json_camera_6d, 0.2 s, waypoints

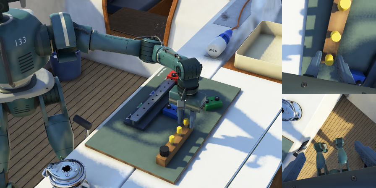R -445 -21 1090, 3 81 59, -96 19 -22, 110. L 151 92 1384, 3 81 59, -85 -29 44, 33. Base. Camera 956, -3 -81 -59
{"right": {"position": [-0.445, -0.021, 1.090], "rotation": [0.288, 0.557, -0.779, -0.957, 0.191, -0.218], "gripper": 0.110}, "left": {"position": [0.151, 0.092, 1.384], "rotation": [-0.527, 0.510, -0.680, -0.849, -0.289, 0.442], "gripper": 0.033}, "base": [0.000, 0.000, 0.000]}

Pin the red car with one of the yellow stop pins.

{"right": {"position": [-0.445, -0.021, 1.090], "rotation": [0.289, 0.557, -0.779, -0.957, 0.191, -0.218], "gripper": 0.110}, "left": {"position": [0.151, 0.092, 1.384], "rotation": [-0.527, 0.510, -0.680, -0.849, -0.289, 0.442], "gripper": 0.008}, "base": [0.000, 0.000, 0.000]}
